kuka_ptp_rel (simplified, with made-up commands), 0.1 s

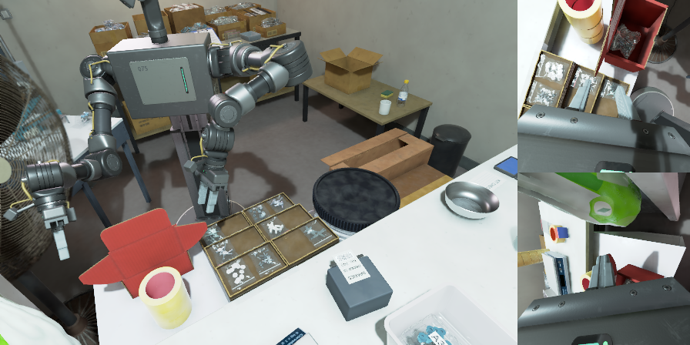R joints 48 -6 13 80 -51 -86 -89, 748 -176 1021, 64 19 -75, -52 -61 -60, 0. L joints 106 35 -115 106 -49 -3 -75, 589 171 1010, 31 -30 -90, -81 -58 -8, 44. Torso joints 773. Base. Camera 1217 359 1618, -78 -3 -62, 3 100 -8

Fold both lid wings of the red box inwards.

R: GRIP(0.5)
L: PTP_REL {A1 0.04, A2 -1.10, A3 -0.52, A4 -1.57, A5 -0.38, A6 0.90, A7 -2.71}
